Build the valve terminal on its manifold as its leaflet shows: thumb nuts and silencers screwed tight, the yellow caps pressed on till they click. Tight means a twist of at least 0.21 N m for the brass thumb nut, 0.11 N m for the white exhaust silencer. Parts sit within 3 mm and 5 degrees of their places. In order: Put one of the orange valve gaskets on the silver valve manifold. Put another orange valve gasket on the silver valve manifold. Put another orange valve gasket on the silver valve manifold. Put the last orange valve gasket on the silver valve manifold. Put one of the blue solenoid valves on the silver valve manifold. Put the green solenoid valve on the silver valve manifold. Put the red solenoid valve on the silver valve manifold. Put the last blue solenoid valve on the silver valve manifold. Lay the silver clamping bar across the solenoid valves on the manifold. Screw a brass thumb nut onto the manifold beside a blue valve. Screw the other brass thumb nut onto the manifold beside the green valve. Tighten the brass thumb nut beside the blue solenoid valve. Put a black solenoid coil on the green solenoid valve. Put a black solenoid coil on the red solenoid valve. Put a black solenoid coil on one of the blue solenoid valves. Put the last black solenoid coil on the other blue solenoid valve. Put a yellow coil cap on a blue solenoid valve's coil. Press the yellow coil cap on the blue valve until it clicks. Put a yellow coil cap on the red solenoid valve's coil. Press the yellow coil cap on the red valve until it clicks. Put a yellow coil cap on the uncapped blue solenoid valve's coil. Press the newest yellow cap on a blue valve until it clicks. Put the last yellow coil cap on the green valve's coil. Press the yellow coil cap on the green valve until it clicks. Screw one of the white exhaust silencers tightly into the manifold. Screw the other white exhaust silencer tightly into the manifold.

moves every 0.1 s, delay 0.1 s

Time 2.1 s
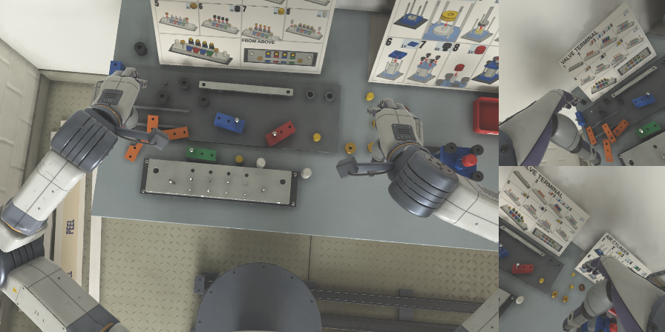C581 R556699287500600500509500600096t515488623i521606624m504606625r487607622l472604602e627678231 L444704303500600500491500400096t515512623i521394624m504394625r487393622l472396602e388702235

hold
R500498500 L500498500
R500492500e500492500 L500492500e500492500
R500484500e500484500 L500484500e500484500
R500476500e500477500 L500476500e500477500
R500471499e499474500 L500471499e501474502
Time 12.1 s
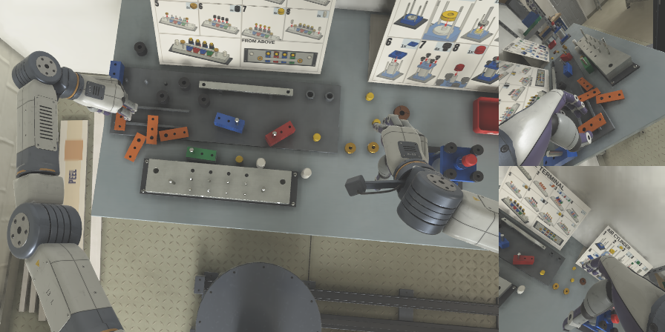C581 R561705281500600500509500600096t515488623i521606624m504606625r487607622l472604602e635660223 L418757317500600500400500509034t515477624i524429626m506428625r490460566l478461560e407697246

hold
L500505500
L500509500
L500513500
L500511500
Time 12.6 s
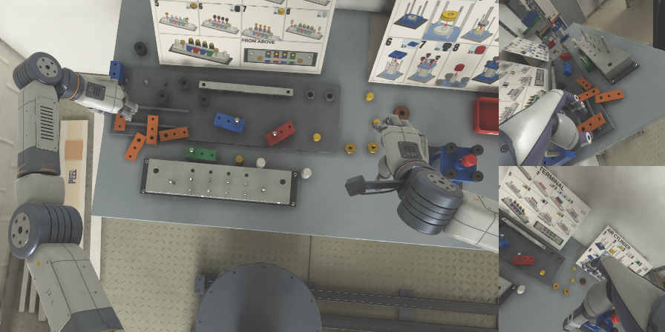C581 R561705281500600500509500600096t515488623i521606624m504606625r487607622l472604602e635660223 L418759317500600500400500509034t515477624i524429626m506428625r490460566l478461560e408697246

L500508500
hold
hold
hold
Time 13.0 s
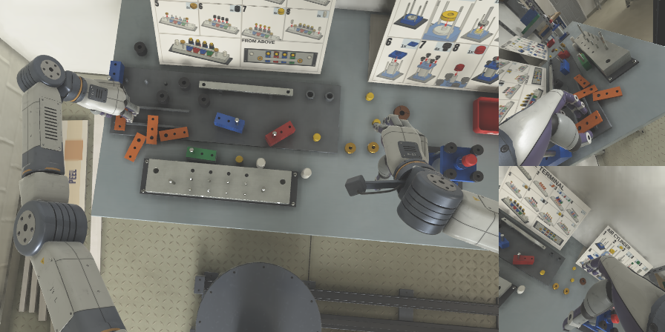C581 R561705281500600500509500600096t515488623i521606624m504606625r487607622l472604602e635660223 L418762317500600500400500509034t515477624i524429626m506428625r490460566l478461560e409698247

hold
L500501500
L500503500
L500506500
L500506500
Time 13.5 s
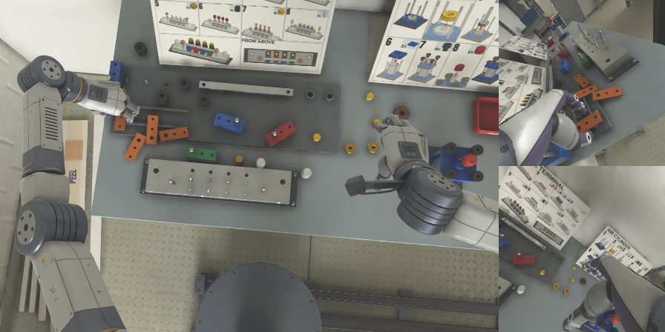C581 R561705281500600500509500600096t515488623i521606624m504606625r487607622l472604602e635660223 L418762317500600500400500509034t515477624i524429626m506428625r490460566l478461560e409698247

L500506500
L501505500
L500500500
hold
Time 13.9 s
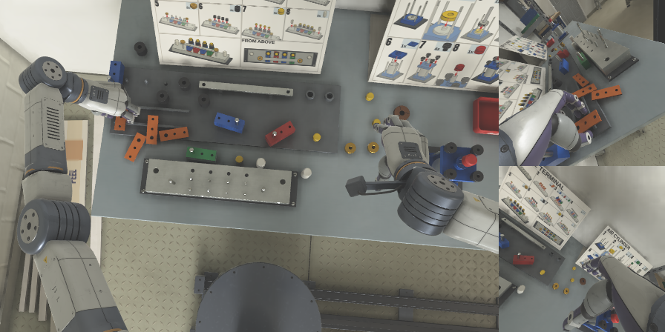C581 R561705281500600500509500600096t515488623i521606624m504606625r487607622l472604602e635660223 L418764317500600500400500509034t515477624i524430625m506428625r490460566l478461560e410698247

hold
hold
hold
hold
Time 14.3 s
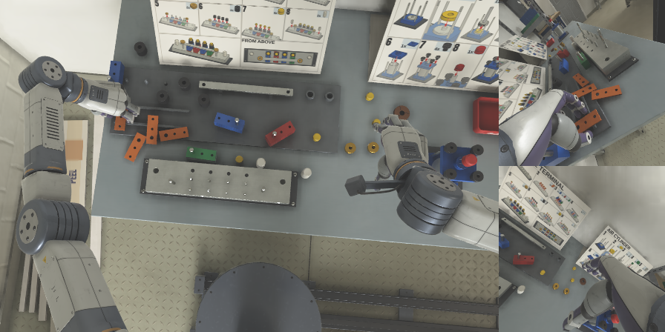C581 R561705281500600500509500600096t515488623i521606624m504606625r487607622l472604602e635660223 L418763317500600500400500509034t515477624i524429625m506428625r490460566l478461560e410698247

L501500500
L501499500500500499500t500495500i500505500m500505500
L501499500
Lt500495500i500506500m500505500
Lt500496500i500506500m500505500
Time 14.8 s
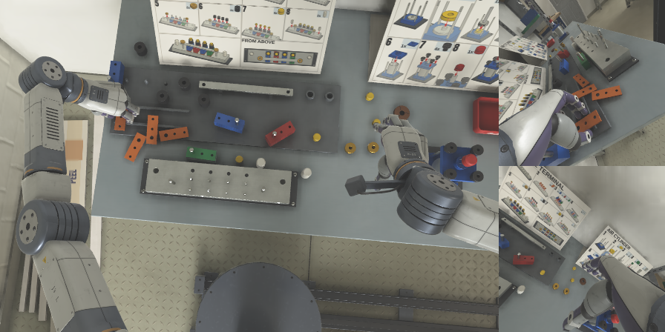C581 R561705281500600500509500600096t515488623i521606624m504606625r487607622l472604602e635660223 L418763317500600500400501509027t515474624i524432626m506432625r490460566l478461560e410698247

Lt500496500i500505500m500505500
Lt500496500i500506500m500505500
Lt500496500i500501500m500505500
Lt500499500i500501500m500501500
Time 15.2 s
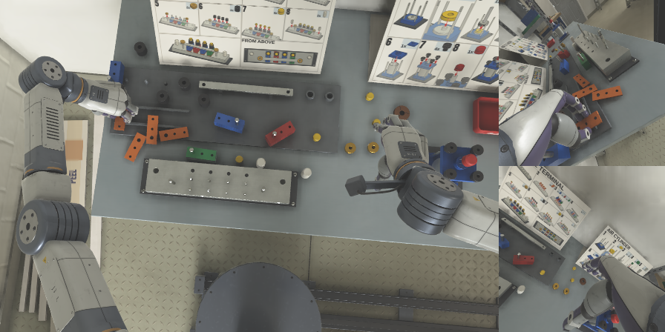C581 R561705281500600500509500600096t515488623i521606624m504606625r487607622l472604602e635660223 L418763317501600500400501509017t515470624i524438626m506437625r490460566l478461560e410698247

Lt500494499i499504499m500503499r500500498l501500498
Lt500493498i499506498m500504498r500500497l501500497
hold
Li500503499r500500497l501500497
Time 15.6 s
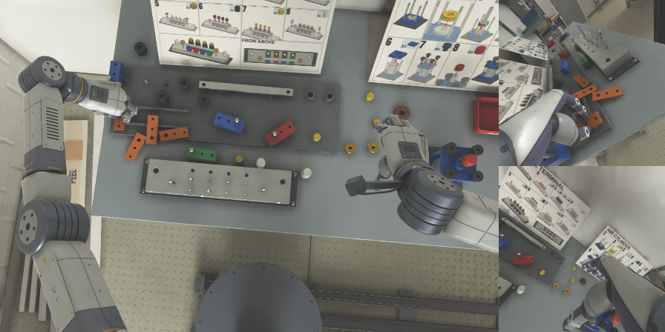C581 R561705281500600500509500600096t515488623i521606624m504606625r487607622l472604602e635660223 L418763317501600500400501509011t515466624i523442625m506439625r490460565l479461558e410698247

Lr500500497
Ll500500498
Lr500500497l500500498
hold
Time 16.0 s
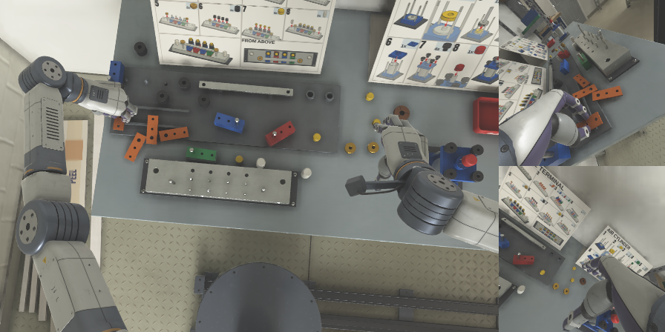C581 R561705281500600500509500600096t515488623i521606624m504606625r487607622l472604602e635660223 L418763317501600500400501509011t515467624i523442625m506439625r490460561l479461555e410698247

L500499500
L500496500r499499498l500499499
L500493500
L500491500
L500492500r500498499l500499499
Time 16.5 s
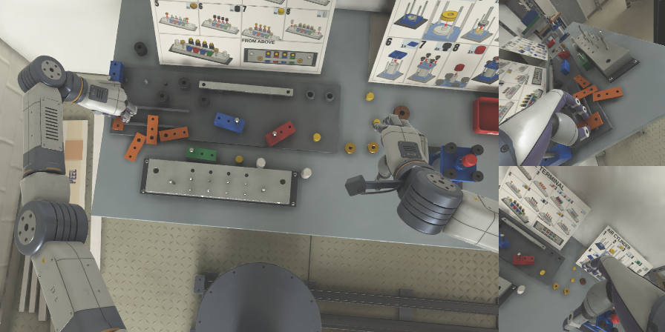C581 R561705281500600500509500600096t515488623i521606624m504606625r487607622l472604602e635660223 L418762317500600500400500509011t515467624i523443625m506439625r490459558l479460553e409698246

hold
hold
hold
L502492499
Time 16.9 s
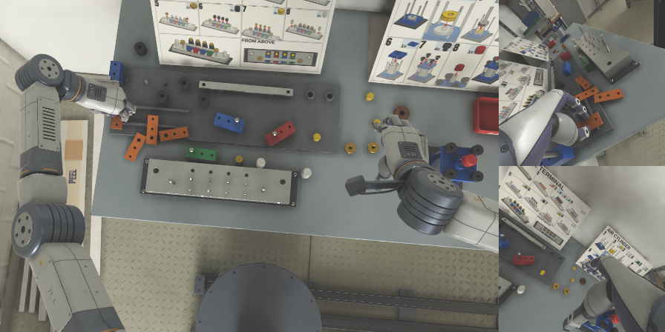C581 R561705281500600500509500600096t515488623i521606624m504606625r487607622l472604602e635660223 L418760317501600500400501509011t515467624i523443625m506439625r490458557l478459552e408698246

L506484496
L518478487
L531478476500499500500
L543481467500498500500
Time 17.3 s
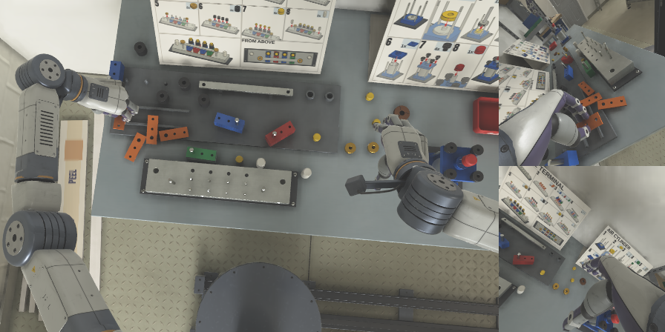C581 R561705281500600500509500600096t515488623i521606624m504606625r487607622l472604602e635660223 L423754314500600500400500509011t515467624i523443625m506439625r490458557l478459552e404699242

L549485463
L552488461e482507473
L553490462499499499500e486504479
L552490462499498499500
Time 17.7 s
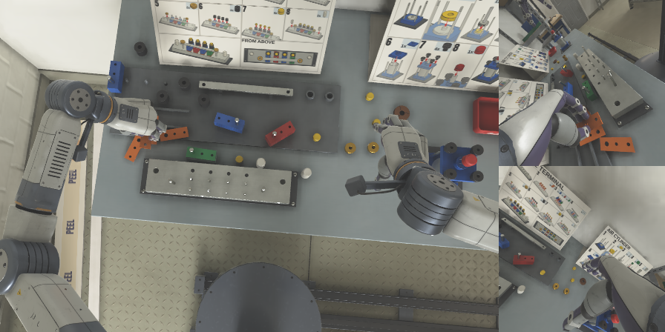C581 R561705281500600500509500600096t515488623i521606624m504606625r487607622l472604602e635660223 L441748300499600500400499507011t515467624i523443625m506439625r490458557l478459552e395703230

L553491461499498499500
L552491462499498500500
L551493463
L547501466499499499500
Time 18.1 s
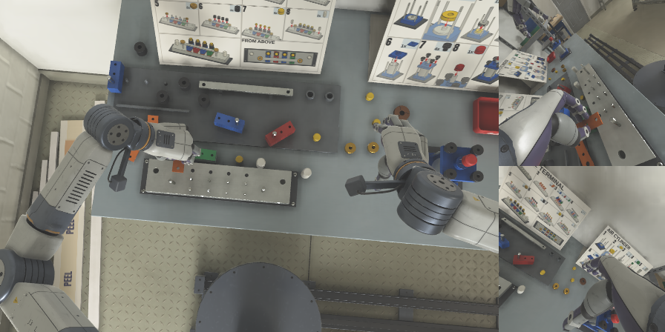C581 R561705281500600500509500600096t515488623i521606624m504606625r487607622l472604602e635660223 L461745286499600499400499505011t515467624i523443625m506439625r490458557l478459552e392704225

L541511470500499499500
L526519481
L513519491
L503514498
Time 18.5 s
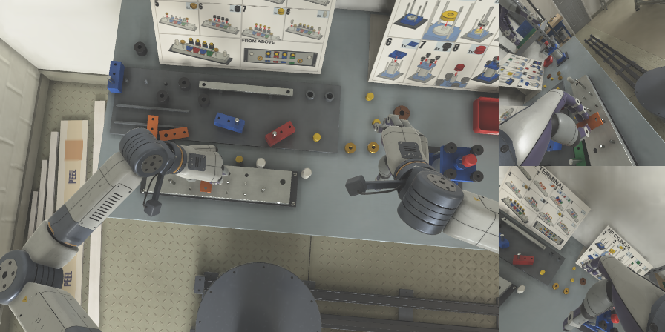C581 R561705281500600500509500600096t515488623i521606624m504606625r487607622l472604602e635660223 L475749276500600499400500504011t515467624i523443625m506439625r490458557l478459552e395709223

hold
hold
L500500500
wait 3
L500501500499500500500
L500502499498500500500
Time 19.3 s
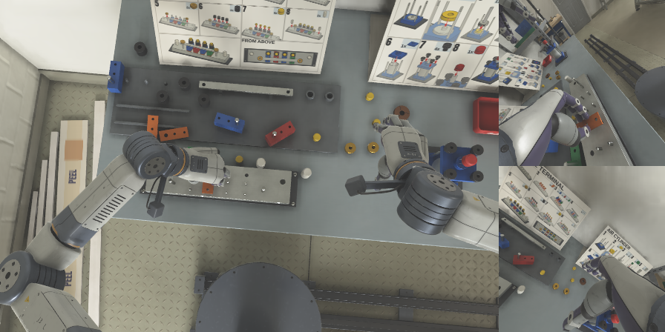C581 R561705281500600500509500600096t515488623i521606624m504606625r487607622l472604602e635660223 L475751276500600499400500504011t515467624i523443625m506439625r490458557l478459552e395710222

L500504499
L500504499
L500505500
L500505500
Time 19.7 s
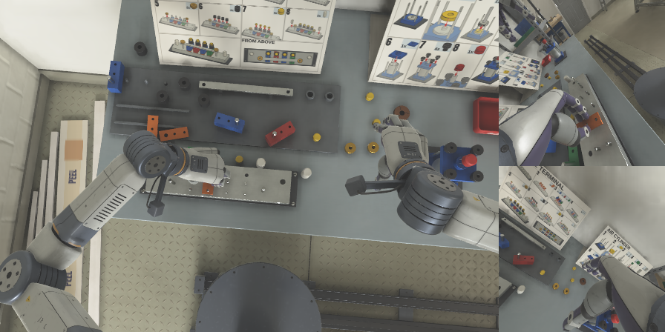C581 R561705281500600500509500600096t515488623i521606624m504606625r487607622l472604602e635660223 L475752275500600497400500504011t515467624i523443625m506439625r490458557l478459552e396711222

L500505500501500500500
L501505499502500500500
L500506499503500500500
L500506499
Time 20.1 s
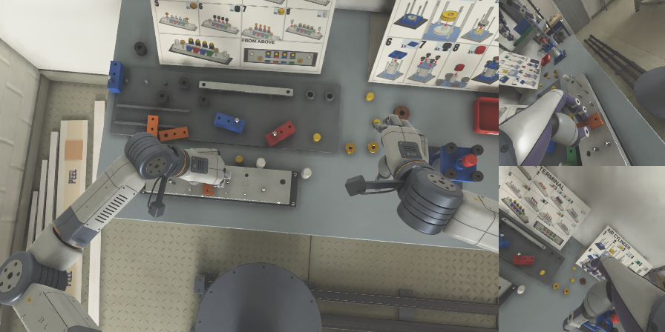C581 R561705281500600500509500600096t515488623i521606624m504606625r487607622l472604602e635660223 L475754275500600498400500504011t515467624i523443625m506439625r490458557l478459552e396711222

L500506500
L500506500
L500506500
L500505500
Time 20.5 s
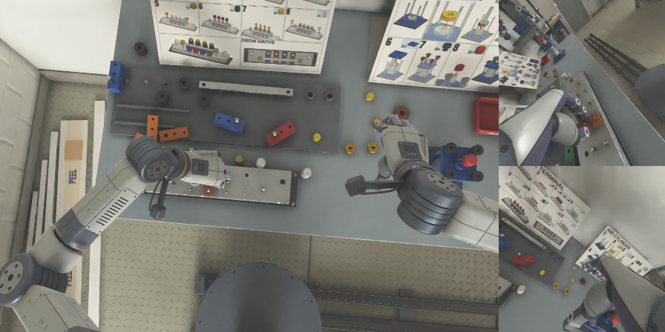C581 R561705281500600500509500600096t515488623i521606624m504606625r487607622l472604602e635660223 L475757275500600500400500504011t514467624i523443625m506439625r490458557l478459552e396712221

L500504500
hold
L500500500
hold
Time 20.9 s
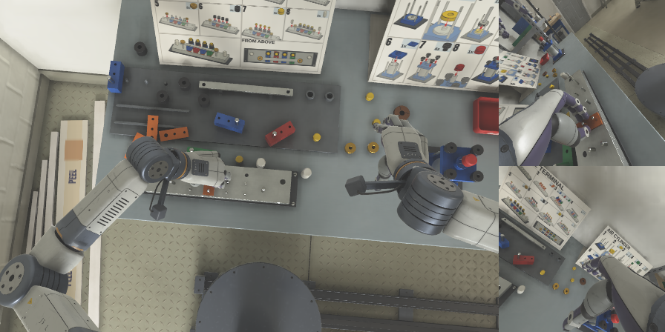C581 R561705281500600500509500600096t515488623i521606624m504606625r487607622l472604602e635660223 L475758275500600500400500504011t514467624i523443625m506439625r490458557l478459552e396712221

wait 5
L500499500t501497499i500499500m500501499r500501501l500500501
Lt501502500i500494501m500497500r500500502l501502503
Lt501506500i500491500m500494500r500501505l501502506
Lt500507501i500492501r500501504l500501503
L500499500l500500502
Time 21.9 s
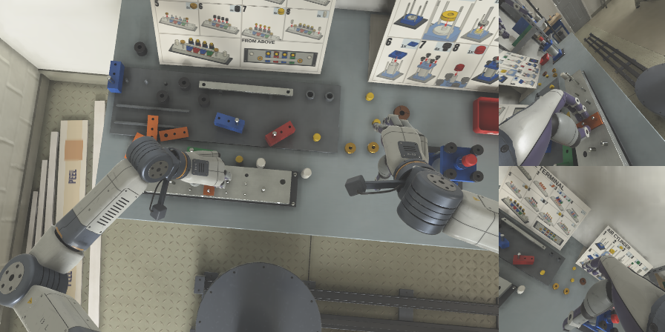C581 R561705281500600500509500600096t515488623i521606624m504606625r487607622l472604602e635660223 L475758275500600500400500504016t515468624i523438625m506437625r490458560l479461555e396712221

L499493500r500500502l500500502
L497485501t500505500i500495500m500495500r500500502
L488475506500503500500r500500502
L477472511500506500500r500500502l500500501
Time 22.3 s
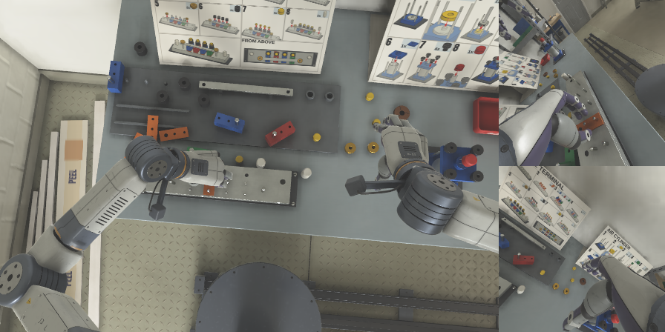C581 R561705281500600500509500600096t515488623i521606624m504606625r487607622l472604602e635660223 L475755275500600500400500504027t515474625i523433626m506433625r490459563l478461558e395711221

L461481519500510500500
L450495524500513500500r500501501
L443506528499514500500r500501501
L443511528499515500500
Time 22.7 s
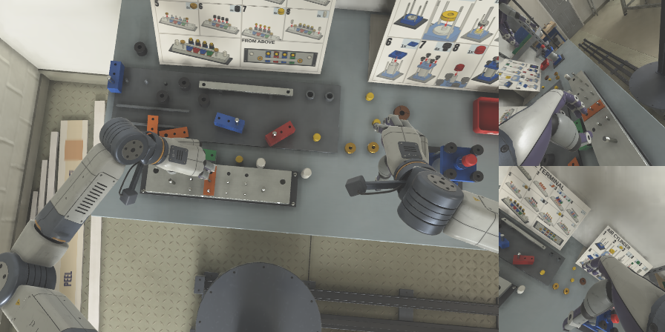C581 R561705281500600500509500600096t515488623i521606624m504606625r487607622l472604602e635660223 L462748281500600501401500515034t515478624i523429626m506429625r490459565l478461559e392706223

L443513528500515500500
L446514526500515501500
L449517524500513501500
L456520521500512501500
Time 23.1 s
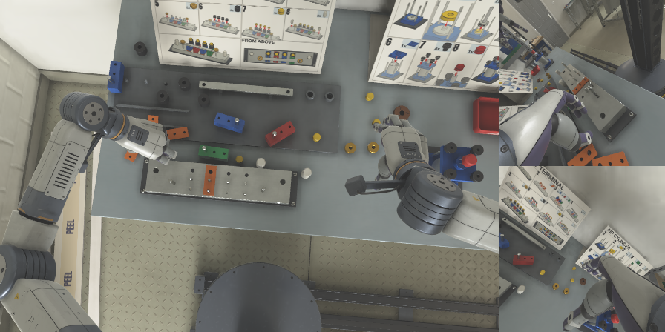C581 R561705281500600500509500600096t515488623i521606624m504606625r487607622l472604602e635660223 L440752292501600500406501534034t515478624i523429626m506429625r490460566l478461559e394703228

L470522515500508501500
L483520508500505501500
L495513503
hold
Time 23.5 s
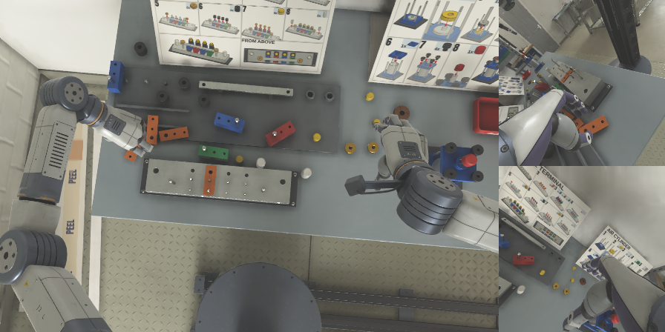C581 R561705281500600500509500600096t515488623i521606624m504606625r487607622l472604602e635660223 L427760298501600500411501545034t515478624i523429626m506429625r490460566l478461559e399703234

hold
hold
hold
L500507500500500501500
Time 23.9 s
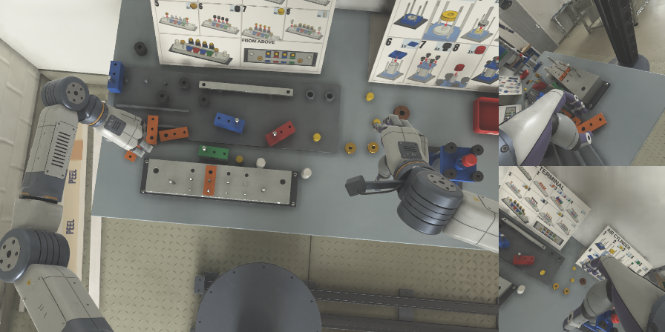C581 R561705281500600500509500600096t515488623i521606624m504606625r487607622l472604602e635660223 L427761298500600500411500546034t515478624i523429626m506429625r490460566l478461559e399703234

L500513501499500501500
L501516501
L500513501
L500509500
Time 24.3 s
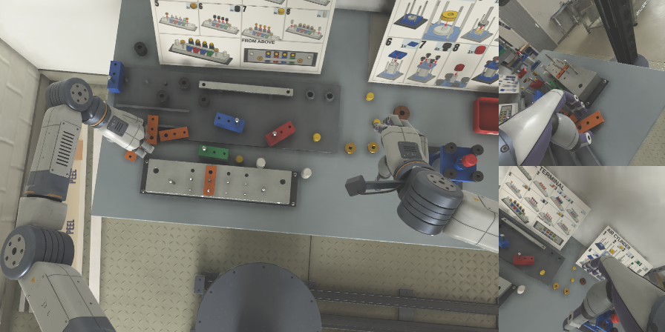C581 R561705281500600500509500600096t515488623i521606624m504606625r487607622l472604602e635660223 L427766299500600499411500546034t515478624i523429626m506429625r490460566l478461559e401705235

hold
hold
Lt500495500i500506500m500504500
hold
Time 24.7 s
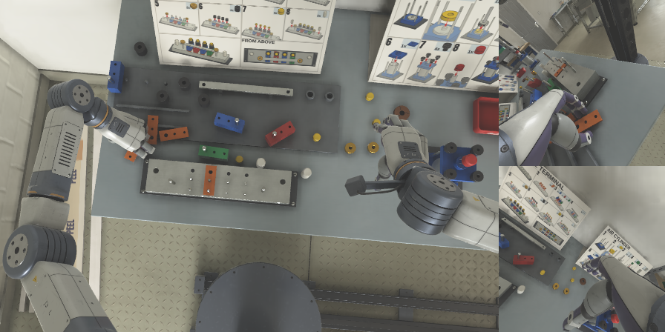C581 R561705281500600500509500600096t515488623i521606624m504606625r487607622l472604602e635660223 L427767298499600499411500546034t515478624i523429626m506429625r490460566l478461559e402705235

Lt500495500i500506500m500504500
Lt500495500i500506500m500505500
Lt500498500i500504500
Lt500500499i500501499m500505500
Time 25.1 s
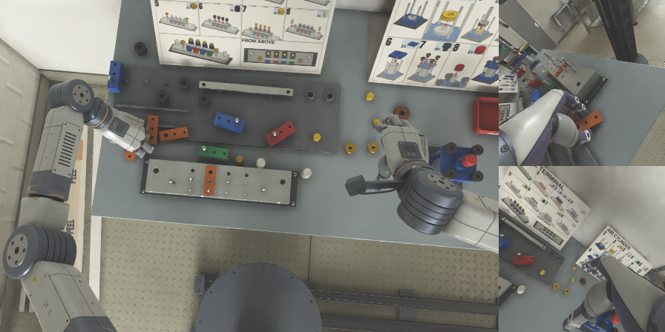C581 R561705281500600500509500600096t515488623i521606624m504606625r487607622l472604602e635660223 L427767298499600499411500546023t515473625i524435626m506434625r490460566l478461559e402705235

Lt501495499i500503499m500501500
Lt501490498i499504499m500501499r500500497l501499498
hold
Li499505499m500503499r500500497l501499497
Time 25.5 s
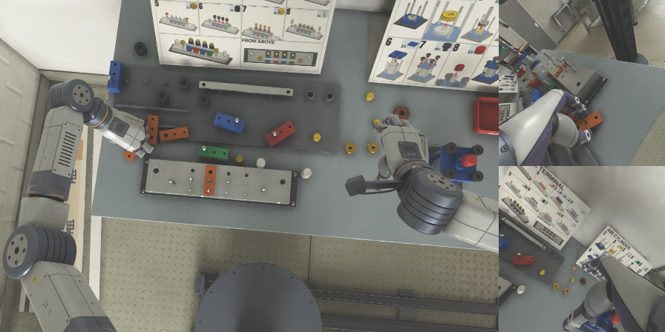C581 R561705281500600500509500600096t515488623i521606624m504606625r487607622l472604602e635660223 L427767298499600499411500546022t515473624i524436626m506435625r490460565l479461558e402705235

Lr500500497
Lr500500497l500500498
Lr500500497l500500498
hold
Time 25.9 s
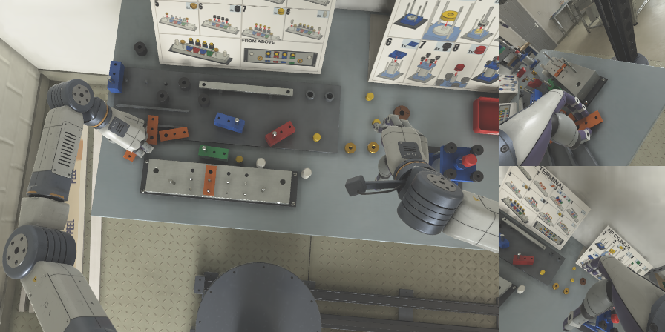C581 R561705281500600500509500600096t515488623i521606624m504606625r487607622l472604602e635660223 L427767298499600499411500546022t515472625i524436626m507435626r490460561l479460555e402705235

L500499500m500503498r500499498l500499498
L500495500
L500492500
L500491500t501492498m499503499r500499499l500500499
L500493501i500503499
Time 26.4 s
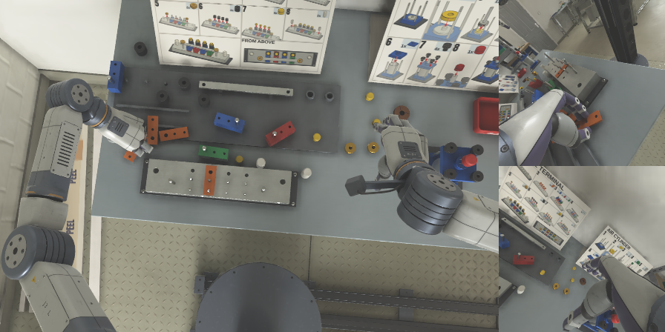C581 R561705281500600500509500600096t515488623i521606624m504606625r487607622l472604602e635660223 L427766298499600499411500546017t515469624i523439625m507435624r490459559l478459553e401705235

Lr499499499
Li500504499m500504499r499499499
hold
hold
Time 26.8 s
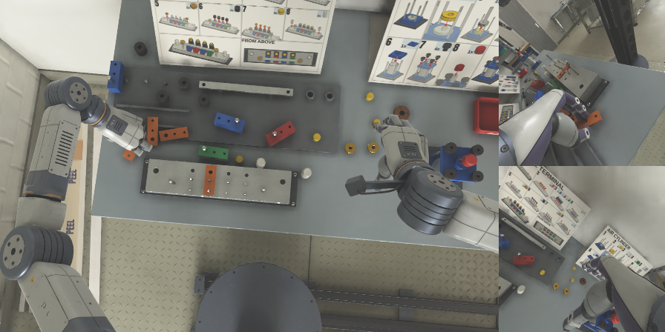C581 R561705281500600500509500600096t515488623i521606624m504606625r487607622l472604602e635660223 L427764299499600499411500546017t515469624i524439625m506435625r490458558l478459553e401704235

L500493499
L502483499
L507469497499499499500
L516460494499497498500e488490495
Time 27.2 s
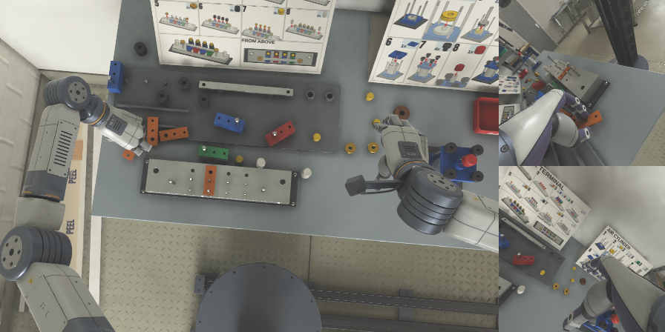C581 R561705281500600500509500600096t515488623i521606624m504606625r487607622l472604602e635660223 L427761298499600499411500546017t515469624i524439625m506435625r490458558l478459553e400704235

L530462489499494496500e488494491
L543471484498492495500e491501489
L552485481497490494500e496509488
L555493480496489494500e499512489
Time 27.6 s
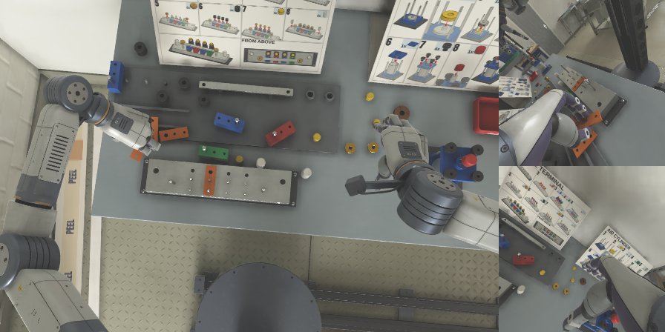C581 R561705281500600500509500600096t515488623i521606624m504606625r487607622l472604602e635660223 L438748295504600498408504540017t515469624i524439625m506435625r490458558l478459553e396702232

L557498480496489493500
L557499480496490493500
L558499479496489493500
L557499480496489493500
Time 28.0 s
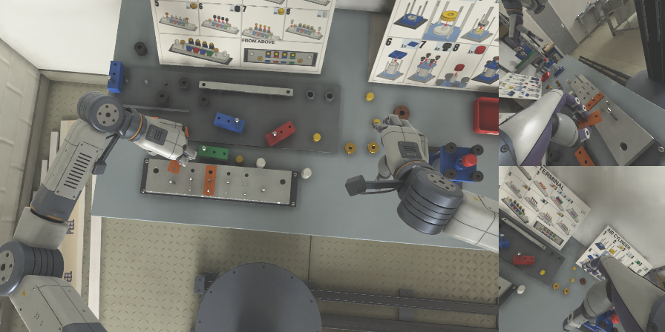C581 R561705281500600500509500600096t515488623i521606624m504606625r487607622l472604602e635660223 L460746287512599494404513526017t515469624i524439625m506435625r490458558l478459553e396707228

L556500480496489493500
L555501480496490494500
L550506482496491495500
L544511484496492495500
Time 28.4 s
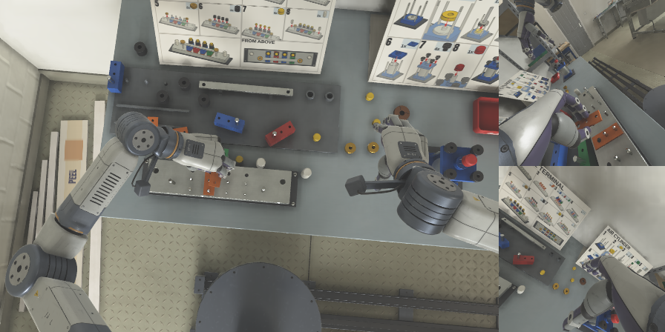C581 R561705281500600500509500600096t515488623i521606624m504606625r487607622l472604602e635660223 L482745279521597491403522511017t515469624i524439625m506435625r490458558l478459553e400713226

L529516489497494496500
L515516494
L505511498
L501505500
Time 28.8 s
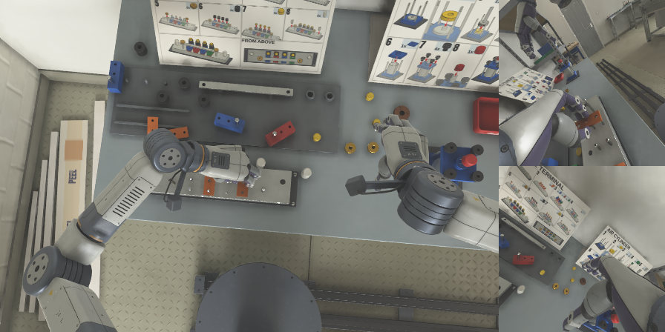C581 R561705281500600500509500600096t515488623i521606624m504606625r487607622l472604602e635660223 L494750275526596489404527503017t515469624i524439625m506435625r490458558l478459553e405719224

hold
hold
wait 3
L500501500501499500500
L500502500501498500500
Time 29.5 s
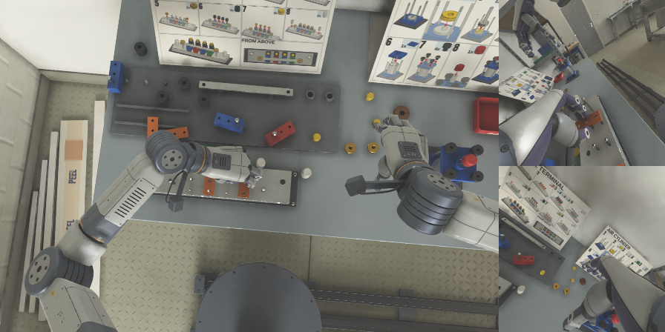C581 R561705281500600500509500600096t515488623i521606624m504606625r487607622l472604602e635660223 L495752275526596489404527502017t515469624i524439625m506435625r490458558l478459553e405720224

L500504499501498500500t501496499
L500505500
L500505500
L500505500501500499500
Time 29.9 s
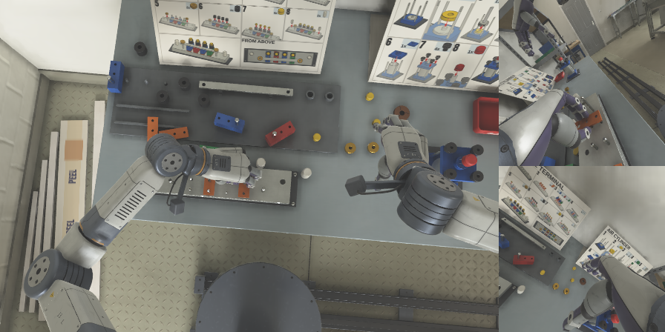C581 R561705281500600500509500600096t515488623i521606624m504606625r487607622l472604602e635660223 L495753275527596491404527501017t515469624i524439625m506436625r490458558l478459553e405720222

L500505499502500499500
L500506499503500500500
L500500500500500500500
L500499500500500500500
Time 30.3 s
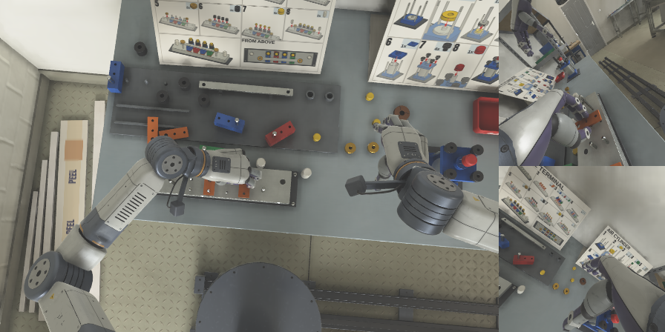C581 R561705281500600500509500600096t515488623i521606624m504606625r487607622l472604602e635660223 L495754275528596493404528502017t515469624i524439625m506436625r490458558l478459553e405721221

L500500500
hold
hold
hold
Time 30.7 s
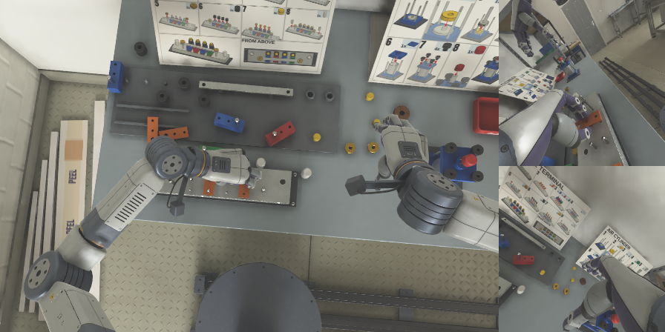C581 R561705281500600500509500600096t515488623i521606624m504606625r487607622l472604602e635660223 L495754274528596493404528501017t515470624i524439625m506436625r490458558l478459553e405721221

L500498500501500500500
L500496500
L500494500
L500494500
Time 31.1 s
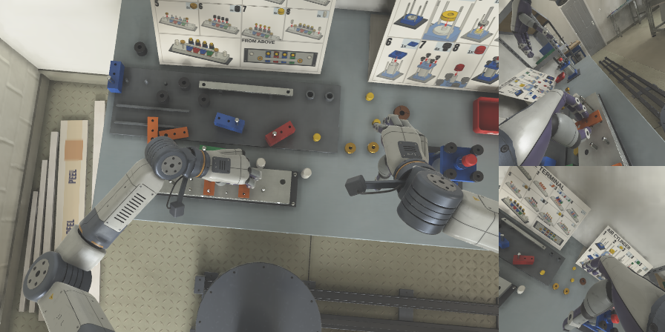C581 R561705281500600500509500600096t515488623i521606624m504606625r487607622l472604602e635660223 L495753274528596494404528502017t515470624i524439625m506436625r490458558l478459553e404720221

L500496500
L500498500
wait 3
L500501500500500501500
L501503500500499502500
